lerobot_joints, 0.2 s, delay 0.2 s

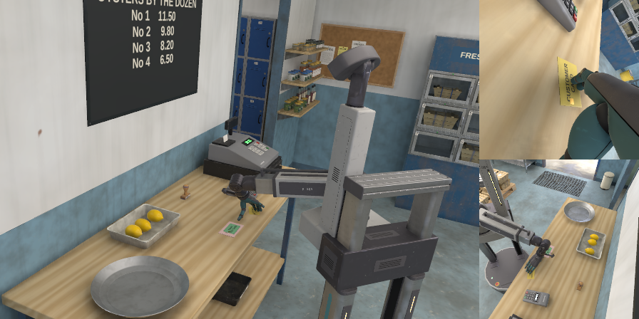R joints -49 79 66 -27 -98 101, 427 314 900, -23 -4 -97, 55 -83 -10, 93, tips 14 -36 105, 21 130 99, 4 132 103, -12 132 100, -32 124 76. Torso joints 711. Camera -1243 1150 1895, 85 -39 -35, -38 -92 9
{"j1.pos": -48.9, "j2.pos": 79.2, "j3.pos": 66.2, "j4.pos": -27.4, "j5.pos": -98.3, "j6.pos": 101.4, "grip.pos": 100, "thumb_x.pos": 14.3, "thumb_y.pos": -36.5, "thumb_z.pos": 105.2, "index_x.pos": 21.2, "index_y.pos": 130.5, "index_z.pos": 99.0, "middle_x.pos": 4.2, "middle_y.pos": 132.3, "middle_z.pos": 102.7, "ring_x.pos": -12.5, "ring_y.pos": 132.3, "ring_z.pos": 99.5, "little_x.pos": -31.9, "little_y.pos": 124.1, "little_z.pos": 76.4, "t1.pos": 711.0}

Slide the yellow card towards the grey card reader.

{"j1.pos": -45.0, "j2.pos": 78.7, "j3.pos": 47.0, "j4.pos": -26.7, "j5.pos": -98.1, "j6.pos": 102.3, "grip.pos": 100, "thumb_x.pos": 14.7, "thumb_y.pos": -36.8, "thumb_z.pos": 104.8, "index_x.pos": 21.3, "index_y.pos": 131.0, "index_z.pos": 99.2, "middle_x.pos": 4.6, "middle_y.pos": 130.9, "middle_z.pos": 103.8, "ring_x.pos": -12.5, "ring_y.pos": 132.1, "ring_z.pos": 98.8, "little_x.pos": -31.7, "little_y.pos": 124.4, "little_z.pos": 76.4, "t1.pos": 710.9}
